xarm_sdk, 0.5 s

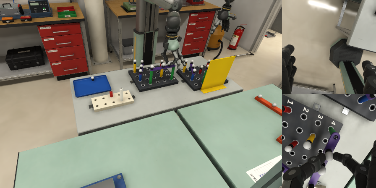R 548 -268 1006, 7 3 -100, 94 32 7, 12, tips 0 -15 144, 23 89 140, 0 14 146, -23 78 145. L 414 318 1052, 0 0 -100, 0 -100 0, 126, tips 0 76 145, 23 -74 147, 0 -74 147, -23 -74 147. Base. Camera 1234 -916 1540, -63 42 -65, 52 85 4
right.set_servo_cartesian([548.5, -268.3, 1006.4, 175.9, -0.2, 109.0])
right.set_gripper_position(78)
right.move_thumb(0.0, -14.9, 143.9)
right.move_index(23.0, 88.8, 140.2)
right.move_middle(0.0, 14.4, 145.7)
right.move_ring(-23.0, 78.0, 144.8)
left.set_servo_cartesian([413.6, 318.1, 1052.4, 179.9, 0.1, 0.0])
left.set_gripper_position(850)
left.move_thumb(0.0, 75.7, 144.9)
left.move_index(23.0, -74.0, 146.6)
left.move_middle(0.0, -74.0, 146.6)
left.move_ring(-23.0, -74.0, 146.6)
base.move(0.0, 0.0, 0.0)

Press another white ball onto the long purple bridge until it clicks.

right.set_servo_cartesian([547.9, -268.3, 990.5, 176.1, -0.2, 109.0])
right.set_gripper_position(2)
right.move_thumb(0.0, 10.7, 130.3)
right.move_index(23.0, 89.8, 139.4)
right.move_middle(0.0, -24.1, 121.6)
right.move_ring(-23.0, 78.1, 144.8)
left.set_servo_cartesian([413.6, 318.4, 1052.2, 179.9, 0.1, 0.0])
base.move(0.0, -0.1, 0.0)
